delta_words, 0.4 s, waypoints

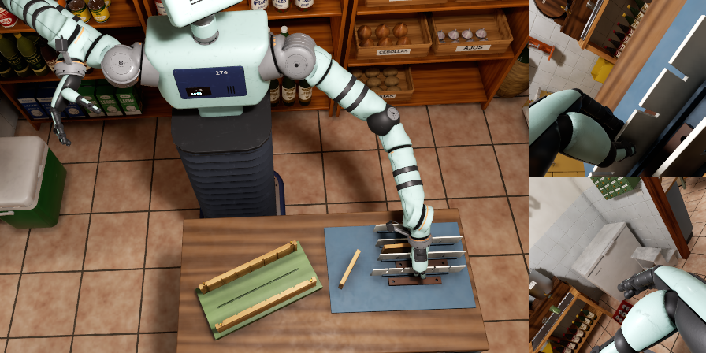R -434 869 575, 62 23 -75, -77 38 -52, 81, tips 13 -10 103, 18 89 104, 3 90 105. L 392 1429 410, 21 98 0, -2 0 100, 1, tips 13 -32 105, 18 -45 105, 3 -45 105. Base. Camera 1487, -4 89 45, 100 4 0

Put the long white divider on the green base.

R right 0i500500500m500500500 L up 35 close 1t501488496i499506498m501504498 B500500500
